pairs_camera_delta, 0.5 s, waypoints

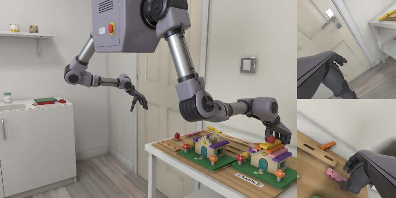R 533 212 970, -1 98 18, 88 -8 47, 30, tips 15 24 124, 22 70 125, 5 69 125, -11 40 66, -27 37 60. L -63 66 1515, -2 98 19, -81 10 -58, 96, tips 15 12 123, 26 -105 124, 5 -106 125, -16 -106 122, -40 -102 103. Base. Camera 1237, 1 -98 -18

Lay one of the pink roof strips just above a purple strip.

R: position x=-1 y=+34 z=+6 rotation rx=+0.1 ry=+0.1 rz=-0.7 grip=-1 thumb thumb_x=+0 thumb_y=+0 thumb_z=+0 index index_x=+0 index_y=-1 index_z=+0 middle middle_x=+0 middle_y=+0 middle_z=+0 ring ring_x=+0 ring_y=+0 ring_z=-1 little little_x=+0 little_y=+0 little_z=+0 | L: position x=+0 y=+0 z=+0 | base forward=+0 left=+0 turn_left=+0.0
